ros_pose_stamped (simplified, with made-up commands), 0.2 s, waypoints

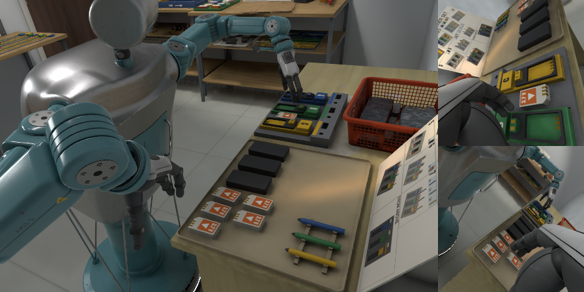R 449 -311 951, 0 -1 -100, -11 99 0, 96, tips 15 -12 123, 21 106 124, 4 106 125. L 464 440 835, 7 14 -99, -61 79 7, 73, tips 15 -3 125, 21 -91 126, 4 -91 126. Base. Camera 734 -608 1317, -40 74 -54, 90 42 -9
right_pose: {position: {x: 0.4490, y: -0.3113, z: 0.9512}, orientation: {x: 0.054, y: -0.999, z: 0.003, w: 0.003}}
right_gripper: {position: 0.0960}
right_thumb: {thumb_x: 0.0151, thumb_y: -0.0121, thumb_z: 0.1231}
right_index: {index_x: 0.0212, index_y: 0.1057, index_z: 0.1242}
right_middle: {middle_x: 0.0041, middle_y: 0.1063, middle_z: 0.1253}
left_pose: {position: {x: 0.4637, y: 0.4402, z: 0.8349}, orientation: {x: -0.319, y: 0.944, z: 0.056, w: 0.056}}
left_gripper: {position: 0.0734}
left_thumb: {thumb_x: 0.0151, thumb_y: -0.0026, thumb_z: 0.1247}
left_index: {index_x: 0.0210, index_y: -0.0913, index_z: 0.1257}
left_middle: {middle_x: 0.0043, middle_y: -0.0908, middle_z: 0.1255}
base: {forward: 0.0000, left: 0.0000, turn_left: 0.000}

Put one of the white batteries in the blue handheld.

right_pose: {position: {x: 0.4491, y: -0.3113, z: 0.9511}, orientation: {x: 0.049, y: -0.999, z: 0.001, w: -0.002}}
right_thumb: {thumb_x: 0.0150, thumb_y: -0.0120, thumb_z: 0.1231}
right_index: {index_x: 0.0212, index_y: 0.1056, index_z: 0.1243}
left_pose: {position: {x: 0.4646, y: 0.4332, z: 0.8360}, orientation: {x: -0.388, y: 0.917, z: 0.068, w: 0.068}}
left_gripper: {position: 0.0739}
left_thumb: {thumb_x: 0.0152, thumb_y: -0.0023, thumb_z: 0.1250}
left_index: {index_x: 0.0209, index_y: -0.0915, index_z: 0.1257}
left_middle: {middle_x: 0.0043, middle_y: -0.0911, middle_z: 0.1255}
base: {forward: 0.0001, left: -0.0005, turn_left: 0.000}
